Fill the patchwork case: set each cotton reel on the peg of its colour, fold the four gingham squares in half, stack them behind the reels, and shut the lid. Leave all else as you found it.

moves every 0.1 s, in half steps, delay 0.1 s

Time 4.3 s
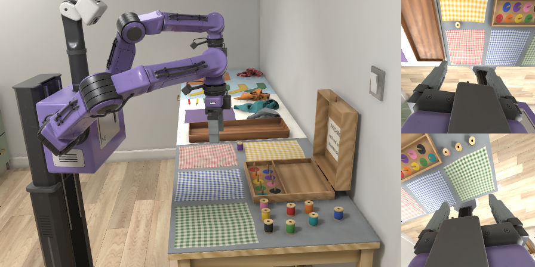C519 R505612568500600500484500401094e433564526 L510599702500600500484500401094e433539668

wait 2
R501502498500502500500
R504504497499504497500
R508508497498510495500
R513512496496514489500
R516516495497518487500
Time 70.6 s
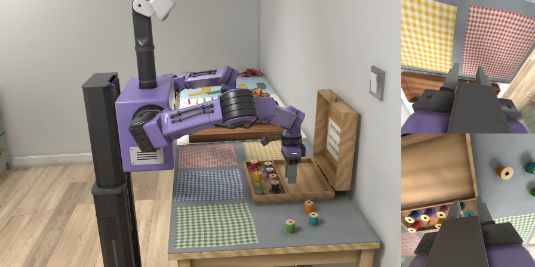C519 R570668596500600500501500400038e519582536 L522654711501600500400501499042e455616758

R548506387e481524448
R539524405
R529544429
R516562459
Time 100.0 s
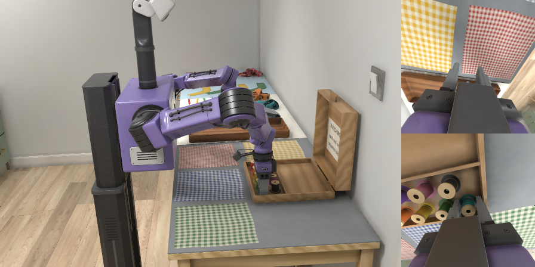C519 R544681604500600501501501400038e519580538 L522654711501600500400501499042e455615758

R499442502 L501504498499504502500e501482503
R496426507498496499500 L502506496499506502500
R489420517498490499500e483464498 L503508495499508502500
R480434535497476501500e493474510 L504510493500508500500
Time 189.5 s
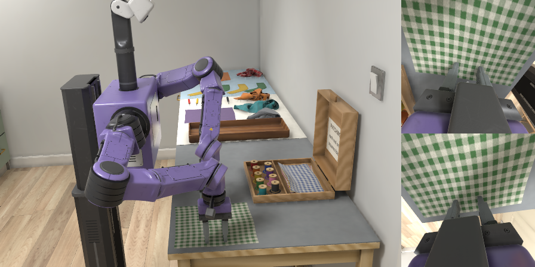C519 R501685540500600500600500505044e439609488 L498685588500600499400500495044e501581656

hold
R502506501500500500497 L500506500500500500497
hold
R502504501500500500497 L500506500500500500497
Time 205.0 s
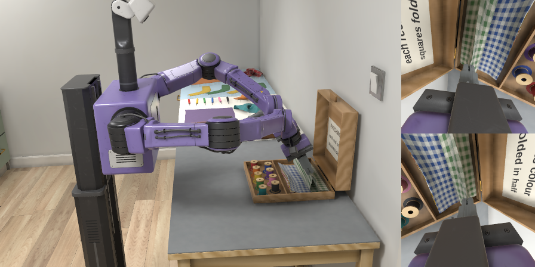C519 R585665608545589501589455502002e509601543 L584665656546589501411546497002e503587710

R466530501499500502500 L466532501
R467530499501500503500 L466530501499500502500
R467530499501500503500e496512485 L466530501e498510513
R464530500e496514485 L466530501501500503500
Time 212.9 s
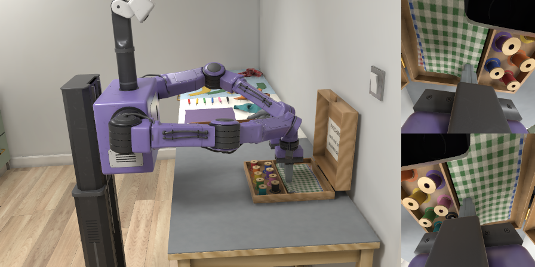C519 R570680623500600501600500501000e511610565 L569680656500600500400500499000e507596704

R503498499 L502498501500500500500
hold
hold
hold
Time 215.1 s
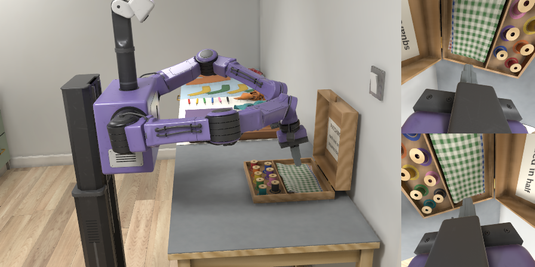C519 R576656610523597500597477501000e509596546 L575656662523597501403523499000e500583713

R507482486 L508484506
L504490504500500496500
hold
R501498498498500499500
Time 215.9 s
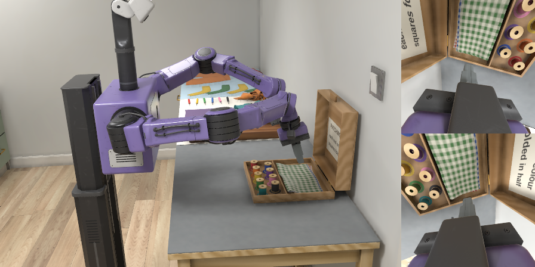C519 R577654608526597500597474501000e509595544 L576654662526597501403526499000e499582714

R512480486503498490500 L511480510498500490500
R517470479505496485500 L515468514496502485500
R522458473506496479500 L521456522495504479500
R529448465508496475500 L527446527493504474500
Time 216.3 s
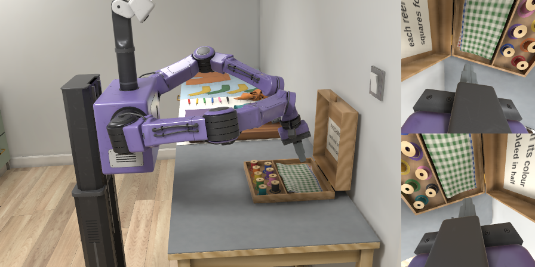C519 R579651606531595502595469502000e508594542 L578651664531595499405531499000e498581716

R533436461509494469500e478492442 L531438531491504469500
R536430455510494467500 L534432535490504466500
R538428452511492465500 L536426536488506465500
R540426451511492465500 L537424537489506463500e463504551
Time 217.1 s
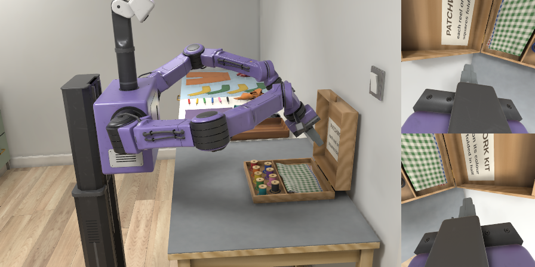C519 R591630592561578515579438503000e500592524 L588630675561578488421562499000e488580730

R563446473506496479500e499508497 L562446520494504477500
R570462486 L570460513
R572476496 L572476505
R569484501501500498500 L570484499
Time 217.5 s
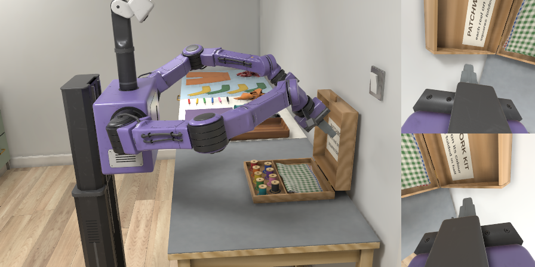C519 R600622588569570519571430502000e499593522 L597622678570570485429570498000e487580731

R561488504 L560486497
R552488504 L552488495
R542490505 L541490494
R532492507 L533492492
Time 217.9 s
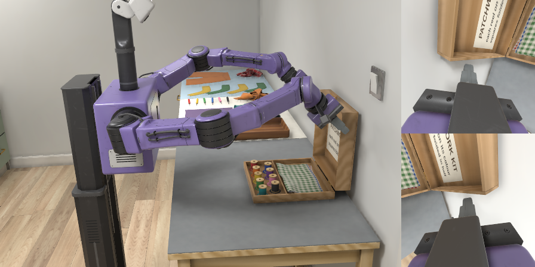C519 R610620589569570519571430502000e504592531 L608620677570570484429571498000e494581723

R521496511 L522496491
R511498510 L512496490
R503498508
hold
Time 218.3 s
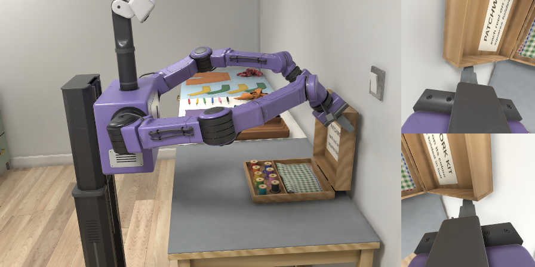C519 R613620590569570519571430502000e505592534 L611619676570570484429571498000e496581720

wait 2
R501500503 L501500498
R500500504 L500500496
R500500509 L500500491
R499500511 L499500488
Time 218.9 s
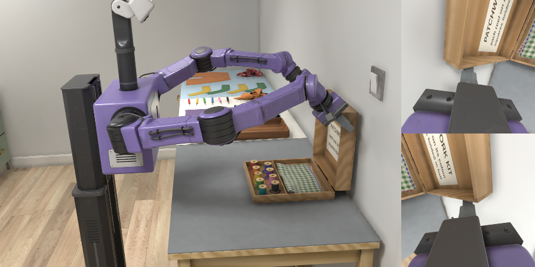C519 R613619591569570519571429502000e505592535 L611619675570570484429571498000e496581720

R500500513 L500500487
R500500513 L500498487
R499500515 L499498484
L498498486
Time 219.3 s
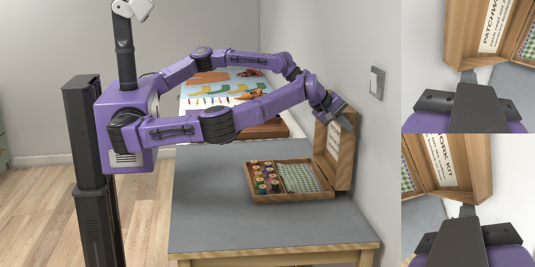C519 R613620592569570518571429502000e506592535 L611620675570570485429571498000e496581719

R498498513
R496498512 L497500487
hold
hold
hold
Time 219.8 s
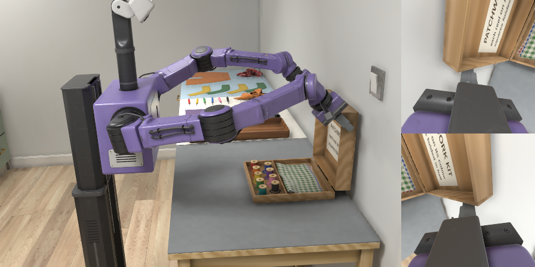C519 R613620592569570517571429502000e506591536 L611619675570570486429571498000e496581719

hold
R495498511 L495498488
R490498511 L490498488
R481496511 L484496487
R474496512 L475496487
R466496510 L466496487
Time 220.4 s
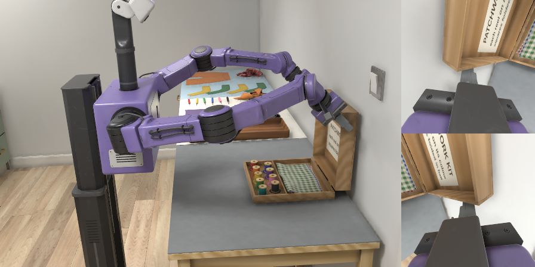C519 R612620592569570517571429502000e505591535 L610619675570570486430571498000e496580720

R459496511 L460498486
R453498510 L453498487
R448500510 L448500487
R444502510 L446502486
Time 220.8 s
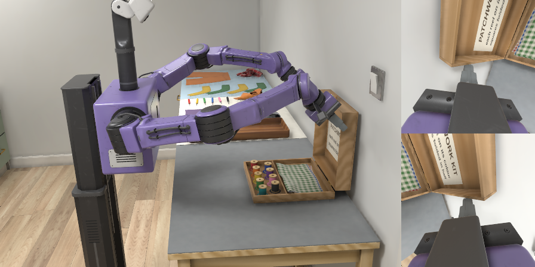C519 R606619592569570518571429502000e502589529 L604619674571569486430571498000e492578724

R443504507 L445504490
R443506507 L443506489
R443508507 L443508489
R445510508 L445510488
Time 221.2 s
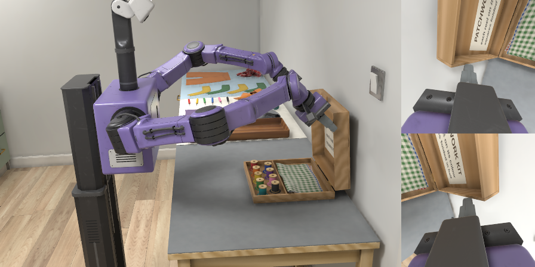C519 R598619592570569518570429502000e499588523 L596619674571569486430571498000e487576729

R445512508 L445512488
R445514508 L445514488
R445516508 L445516488
R449518508 L450516488
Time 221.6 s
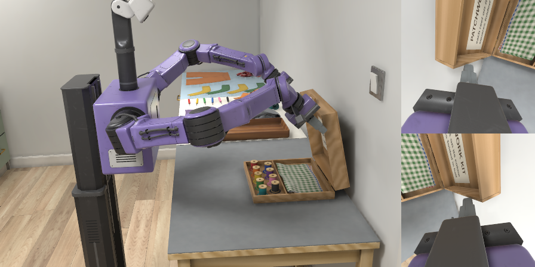C519 R591621592570569518570429502000e496587520 L589620674571569486430571498000e483575732

R455518509 L456516489
R462516508 L462516490
R471514508 L471514490
hold
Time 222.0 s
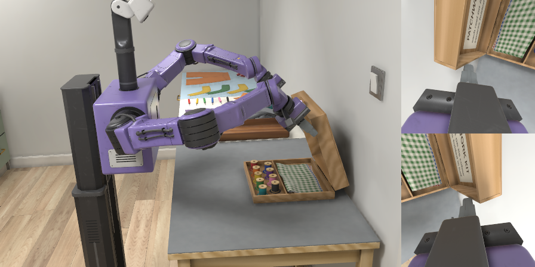C519 R583623592570569518570429502000e493587515 L581623673571569486430571498000e479576736

hold
hold
R498504508
hold
hold
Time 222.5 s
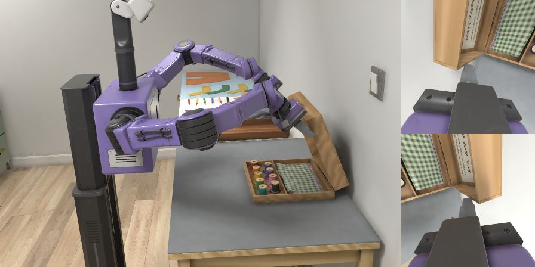C519 R582624592570569518570429502000e493587515 L579623673571569486430571498000e478576736

R497504510 L496504489
R495506511 L495504488
R491506513 L492506485
R487508516 L488508483
R487510518 L488508480
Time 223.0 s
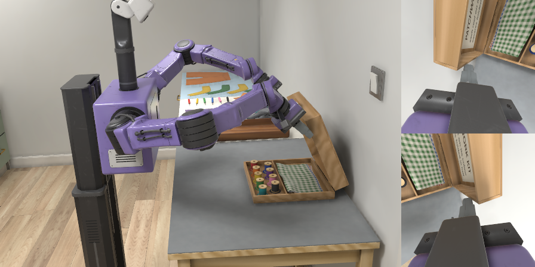C519 R581624592570569517570429502000e493587515 L579624673571569486430571498000e478576737

R485510521 L485510477
R483510521 L485510477
R482512522 L482510478
R483510521 L485510477
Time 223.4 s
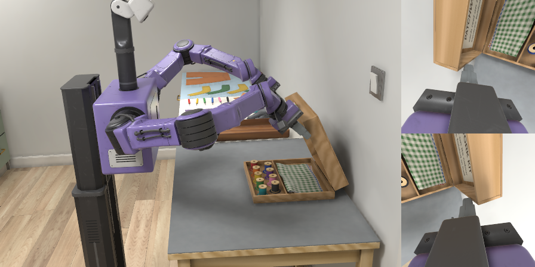C519 R579625592570569516570429501000e492587514 L577625673571569487430572497000e478575737

R485510521 L487510478
hold
hold
hold
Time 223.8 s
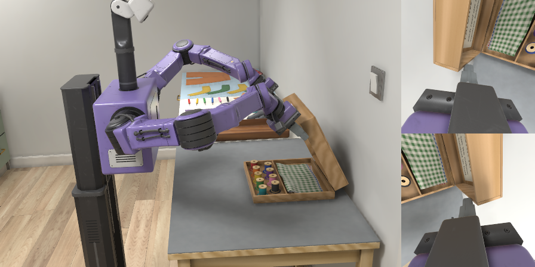C519 R577625592570569516570429501000e492587514 L575625673571569488430572497000e477576738

hold
L497504479
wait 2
R494506521 L496506478
R492506521 L491506478
R486510520 L487510478
R478512521 L479512478
R472516520 L473516478
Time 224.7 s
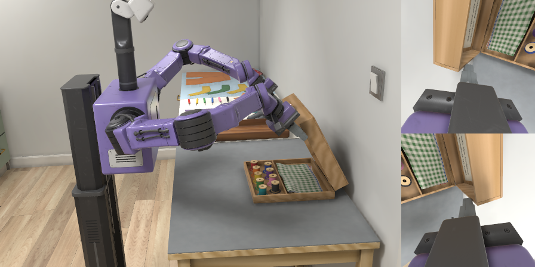C519 R576626592570569516570429501000e491587513 L574626673571569488430572497000e476576738

R468520520 L468520479
R461524519 L462524478
R459526520e495518488 L459526479
R457530519e493516487 L457528478
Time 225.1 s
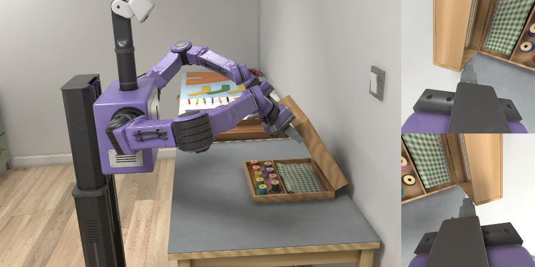C519 R573628592570569516570429501000e490587512 L571628673571569488430572497000e474577740

R457530519 L457530478
R457532519 L457532478
R458532517 L459532479
R460534518 L459532479
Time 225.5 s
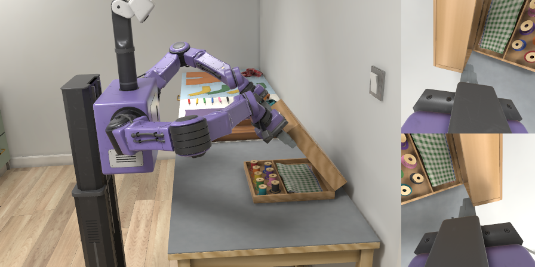C519 R566633591570569516570429501000e488590509 L564633673571569488430572497000e471579743

R460534518 L461534480e494520513
R460534518 L461534480e495520511
R461536516 L461536480e495520511
R462536517 L462536481e496520507
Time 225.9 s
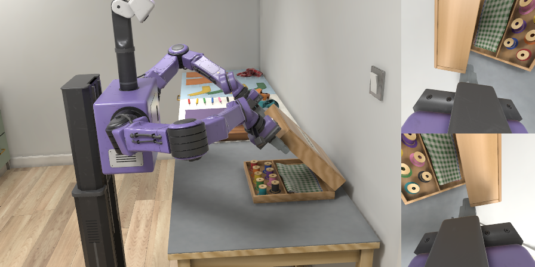C519 R562637591570569516570429501000e486591507 L559637673571569487430572497000e470581744

R462538517 L462536481
R465538516 L464536482
R465538516 L464538482
R465540516 L464540482
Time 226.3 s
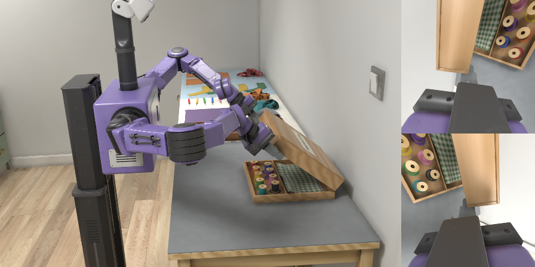C519 R557642591570569516570429501000e485593506 L555642672571569487430572497000e469585746

R467540517 L467540481
R467540517 L467540481
R469542518e503524499 L467542481
R469542518 L469542482
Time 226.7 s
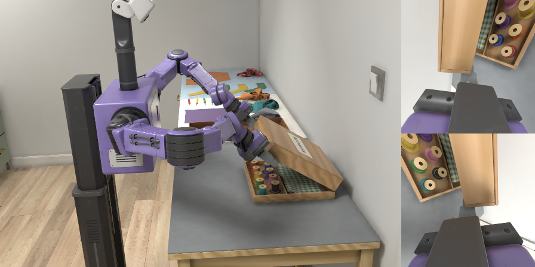C519 R553648591570569516570428501000e485595505 L551648672572569488431572497000e468587747

R471542517 L470544480
R473542518 L471544481
R473542518 L471544481
R473544518 L474544480
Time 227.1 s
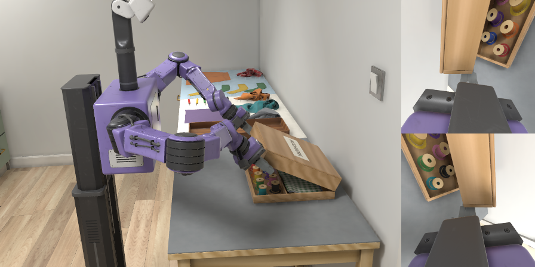C519 R549655591570569516570429501000e485599504 L547654672572569488431572497000e468590748

R476544517 L474544480
R478542518 L476542481
R479540519 L479540480
R482534518 L480534481
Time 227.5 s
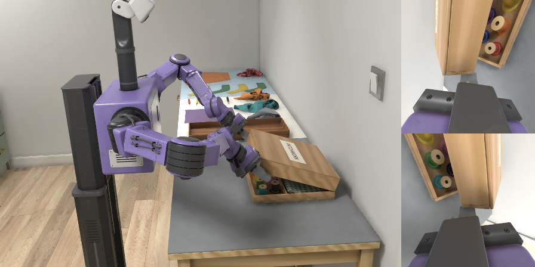C519 R546662591570570516570429501000e485602504 L544662672571569487430571497000e469593748

R484528519 L485528481
R487520518 L487520482
R488514519 L489514481
hold
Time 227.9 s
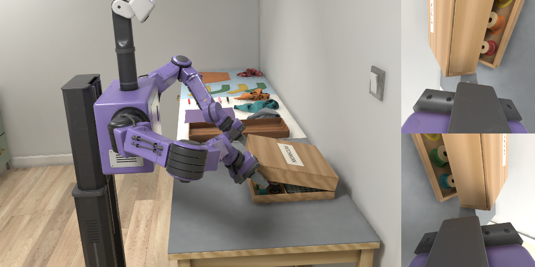C519 R545666591570570516570429502000e485603504 L543666672571569487430571497000e470594748

L491502482
hold
hold
R491500518 L491500482499504502500
R492502516500498500500 L490502484500502500500
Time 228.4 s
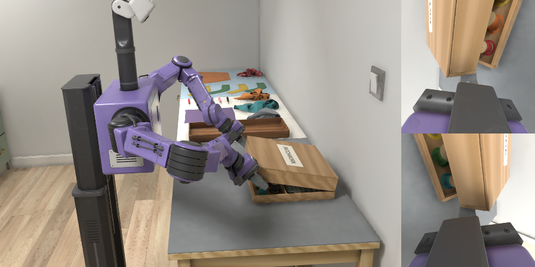C519 R545668591570570516571429502000e485604504 L543668672571569487430571497000e470595748

R490506515498500499500 L490506484502500501500
R490508515496502500500 L490508484503498499500
R490512515496502500500 L491510487504496500500
R489512512496504500500 L490512488506496501500
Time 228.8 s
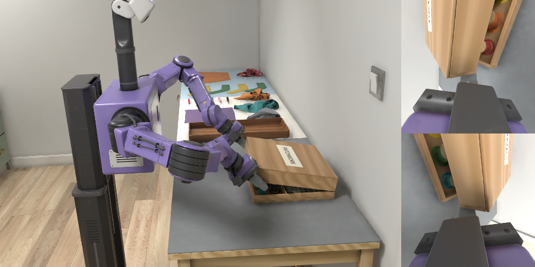C519 R544669590570570513570429502000e486604506 L542669672571570490430571498000e472594747

R489514512494504499500e520516519 L490514488506494501500
R489514512493506501500e524514523 L490514488508494502500
R490516511493506501500 L489514490508494502500
R490514511493506501500 L489514490508494502500
